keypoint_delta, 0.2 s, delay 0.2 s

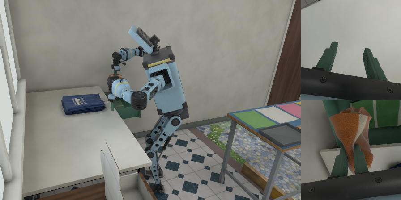R -309 773 2323, -10 97 21, 41 23 -88, 12. L -227 788 1604, -1 100 0, -16 -1 -99, 49. Base. Camera 1769, 2 40 91, 100 -6 0

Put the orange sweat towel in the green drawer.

R485548537499499498496498507 L500500500 B500500500
